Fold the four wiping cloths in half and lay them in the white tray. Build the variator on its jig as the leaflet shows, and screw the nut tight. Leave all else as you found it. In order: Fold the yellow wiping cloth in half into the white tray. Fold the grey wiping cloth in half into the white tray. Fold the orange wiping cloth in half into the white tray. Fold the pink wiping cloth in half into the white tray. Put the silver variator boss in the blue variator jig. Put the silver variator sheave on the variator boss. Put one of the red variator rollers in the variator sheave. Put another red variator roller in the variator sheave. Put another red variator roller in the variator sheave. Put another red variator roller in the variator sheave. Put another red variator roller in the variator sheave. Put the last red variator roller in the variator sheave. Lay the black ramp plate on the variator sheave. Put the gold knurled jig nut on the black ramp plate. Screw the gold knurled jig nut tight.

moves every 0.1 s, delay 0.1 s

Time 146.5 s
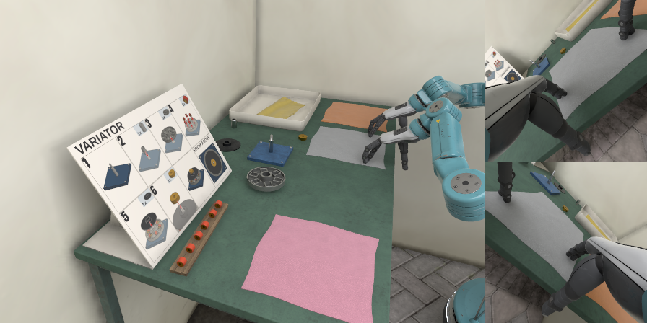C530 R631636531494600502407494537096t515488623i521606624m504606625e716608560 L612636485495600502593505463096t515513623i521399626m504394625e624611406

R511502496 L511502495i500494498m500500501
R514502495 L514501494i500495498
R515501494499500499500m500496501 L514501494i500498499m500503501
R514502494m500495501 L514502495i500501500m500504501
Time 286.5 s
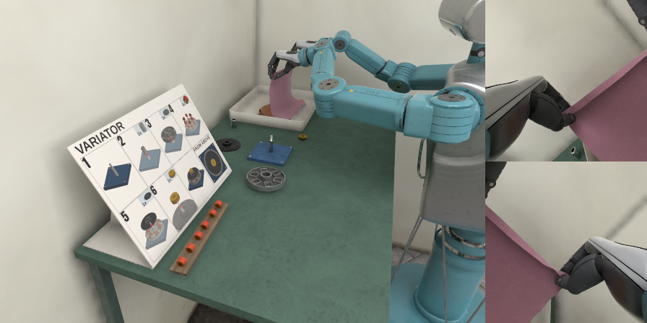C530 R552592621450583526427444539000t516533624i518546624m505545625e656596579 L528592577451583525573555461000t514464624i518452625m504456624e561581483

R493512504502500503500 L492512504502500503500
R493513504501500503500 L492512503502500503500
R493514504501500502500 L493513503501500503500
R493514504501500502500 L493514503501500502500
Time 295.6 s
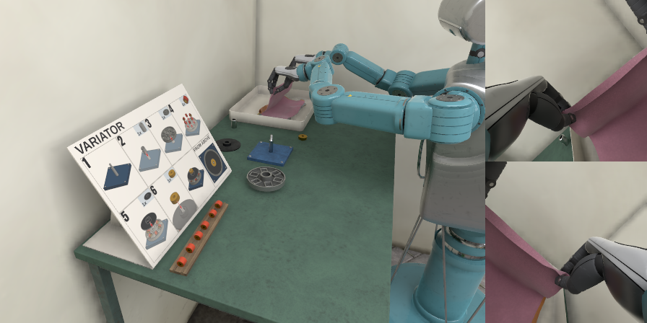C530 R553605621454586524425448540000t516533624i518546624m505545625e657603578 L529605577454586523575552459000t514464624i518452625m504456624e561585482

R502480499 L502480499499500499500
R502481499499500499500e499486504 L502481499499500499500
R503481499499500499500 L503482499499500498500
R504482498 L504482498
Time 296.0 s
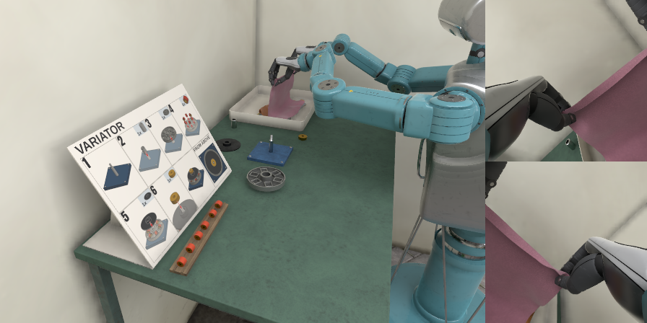C530 R554597620456587523424450541000t516533624i518546624m505545625e656597579 L530597576456587523576550459000t514464624i518452625m504456624e561581483

R506482497499500498500 L505482496500500498500
R508482497 L507482496499500498500
R510482495499500498500 L509482495499500498500e499487499
R511484495499500497500 L512483494499500498500
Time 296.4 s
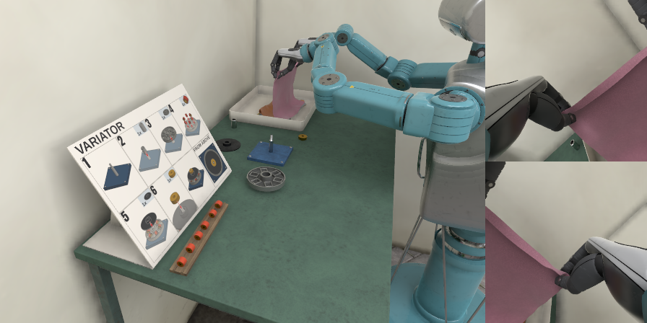C530 R556589619458588522423452542000t516533624i518546624m505545625e656593581 L532589575458588522578547458000t514464624i518452625m504456624e561577483

R512485494 L512485493499500498500
R512486494499500498500 L512486493499500498500
R513488494499500498500 L512488494498500498500
R513487494499500498500 L513488493
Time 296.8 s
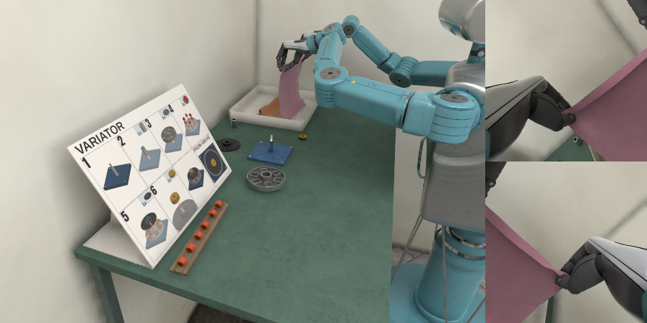C530 R561582616461589521421455542000t516533624i518546624m505545625e658591582 L537582572461590521579545458000t514464624i518452625m504456624e560573483

R514488493 L514488493499500499500
R515488492499500499500 L515489492499500498500
R516491492499500498500 L516491492
R516493492 L516492492
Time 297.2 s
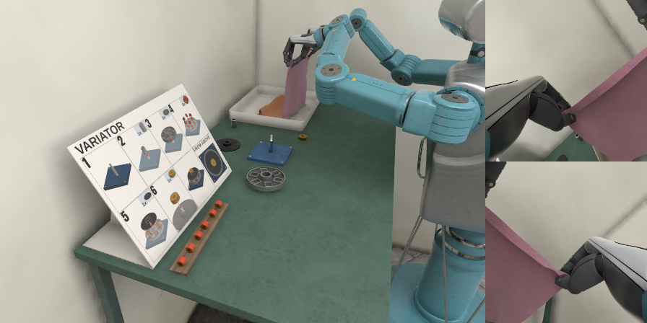C530 R567577613462590520420457543000t516533624i518546624m505545625e660590584 L543577569463591519580542457000t514464624i518452625m504456624e561570483

R517496492 L516495492
R517498492 L516498491
R515500493 L515500492e499497499
R513501493 L513501493e499493499
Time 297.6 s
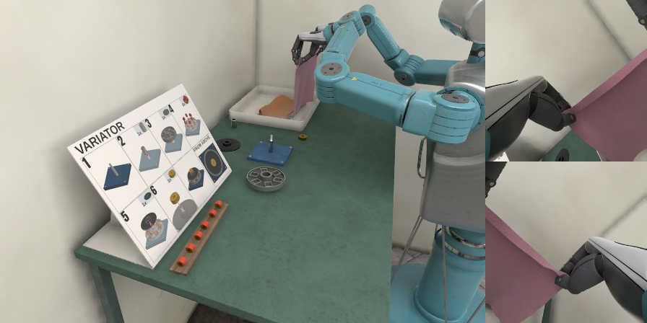C530 R574575610463591520420458543000t516533624i518546624m505545625e664591586 L550575565463591519580542457000t514464624i518452625m504456624e561570483

R510501495 L510501495e498492497
R507501497 L507501496e499494498
L504501498e500496499
R501500499
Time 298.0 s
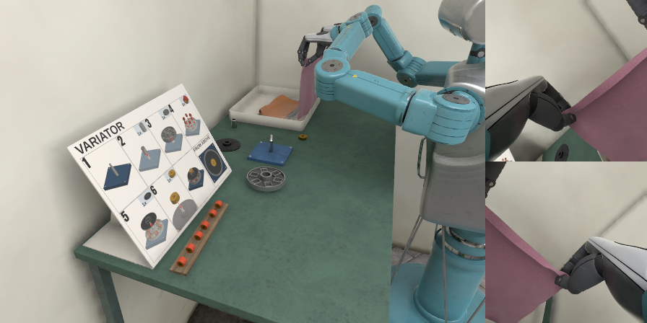C530 R579576607463591520420459543000t516533624i518546624m505545625e667593587 L555575563463591519580542457000t514464624i518452625m504456624e560567482

hold
L499500500
hold
hold
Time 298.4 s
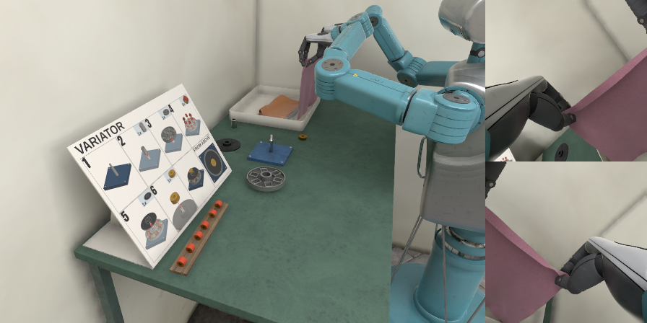C530 R579576607464591519420459543000t516533624i518546624m505545625e668593587 L555576563463591519580542457000t514464624i518452625m504456624e560567482

hold
hold
hold
hold
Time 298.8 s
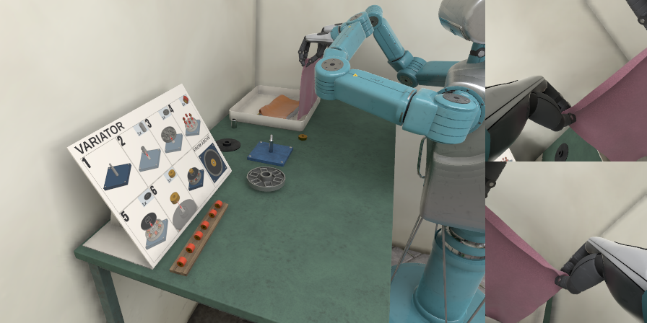C530 R579576607464591519420459543000t516533624i518546624m505545625e668593587 L555576563463591519580542457000t514464624i518452625m504456624e560567482

hold
L500500499
hold
hold
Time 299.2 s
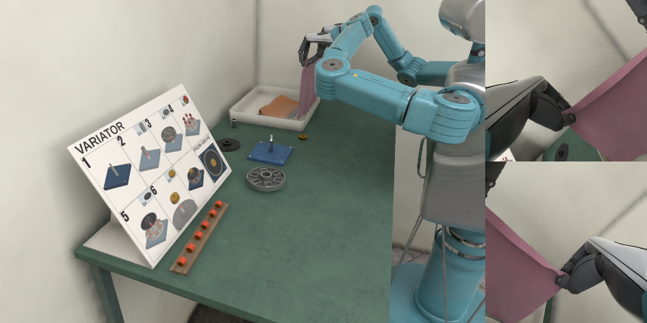C530 R579576607464591519420459543000t516533624i518546624m505545625e668593587 L555576563463591519580542457000t514464624i518452625m504456624e560567482

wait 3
R500503501 L500502500500500499500
R500505501 L500505500e498498498
R499508502 L499507501e498497498
R498509502 L498508501e497498496
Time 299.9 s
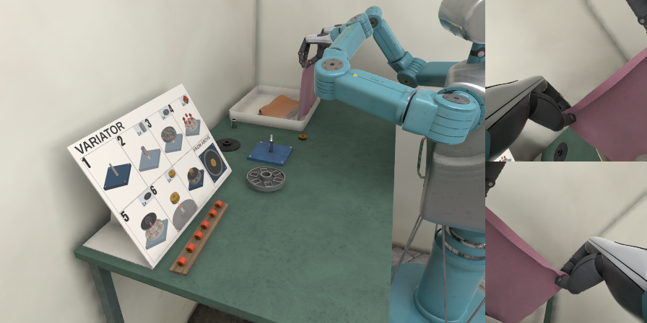C530 R579577607463591519420459543000t516533624i518546624m505545625e668593587 L555577563464591519580541457000t514464624i518452625m504456624e560567481

R495509504 L494508503
R491508505500499501500 L491508504
R488507506 L488508506500500501500
R487507507501500501500 L486507506501500502500
